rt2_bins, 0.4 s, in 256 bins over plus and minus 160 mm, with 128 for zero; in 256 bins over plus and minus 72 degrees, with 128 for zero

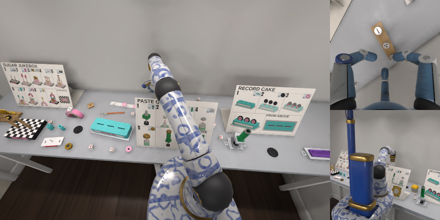R 681 131 104, -1 1 -100, 100 8 -1, 39, tips 0 -28 133, 24 14 133, -24 14 133. Base. Camera 14 143 779, 60 -6 -79, -11 -99 0

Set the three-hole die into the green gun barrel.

0 129 132 76 128 128 128 205 128 134 127 122 124 126 134 124 125 128 128 128
